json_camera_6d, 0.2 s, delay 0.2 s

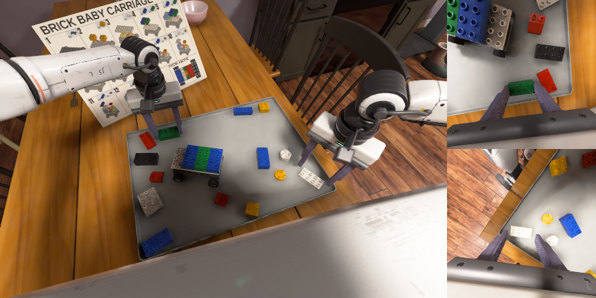R 244 58 535, 0 54 84, -74 -57 37, 72. L -173 -54 642, 0 54 84, -96 23 -15, 62. Base. Head -14 57. Camera 1290, 0 -55 -84
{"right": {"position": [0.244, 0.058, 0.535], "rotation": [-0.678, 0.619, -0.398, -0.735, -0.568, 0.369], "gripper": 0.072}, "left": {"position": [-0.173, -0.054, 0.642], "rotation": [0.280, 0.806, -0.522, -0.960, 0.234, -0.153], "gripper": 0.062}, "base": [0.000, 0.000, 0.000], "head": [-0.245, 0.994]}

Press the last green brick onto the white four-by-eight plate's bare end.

{"right": {"position": [0.244, 0.058, 0.535], "rotation": [-0.678, 0.618, -0.398, -0.735, -0.569, 0.369], "gripper": 0.072}, "left": {"position": [-0.172, -0.063, 0.622], "rotation": [0.308, 0.798, -0.517, -0.951, 0.258, -0.169], "gripper": 0.053}, "base": [0.000, 0.000, 0.000], "head": [-0.246, 0.994]}
